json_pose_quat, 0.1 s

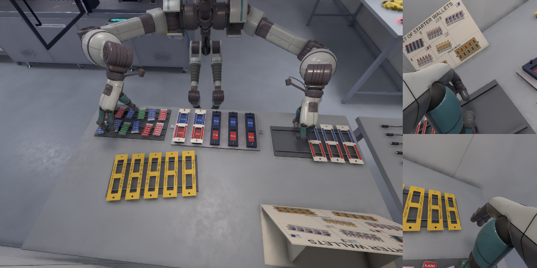R 851 -347 160, 0 0 -100, 87 -50 0, 119, tips 21 -14 152, 30 130 154, 6 130 155. L 863 412 70, 6 0 -100, -100 7 -6, 13, tips 24 -35 133, 26 -81 136, 9 -54 93. Base. Camera 1346 13 761, -57 -3 -82, -2 100 -3
{"right": {"position": [0.851, -0.347, 0.160], "rotation": [0.000, 0.865, 0.501, -0.002], "gripper": 0.119, "thumb": [0.021, -0.014, 0.152], "index": [0.030, 0.130, 0.154], "middle": [0.006, 0.130, 0.155]}, "left": {"position": [0.863, 0.412, 0.070], "rotation": [0.020, -0.681, 0.732, -0.022], "gripper": 0.013, "thumb": [0.024, -0.035, 0.133], "index": [0.026, -0.081, 0.136], "middle": [0.009, -0.054, 0.093]}, "base": [0.000, 0.000, 0.000]}

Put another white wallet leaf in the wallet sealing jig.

{"left": {"position": [0.872, 0.475, 0.068], "rotation": [0.021, -0.684, 0.729, -0.026], "index": [0.026, -0.081, 0.135]}}
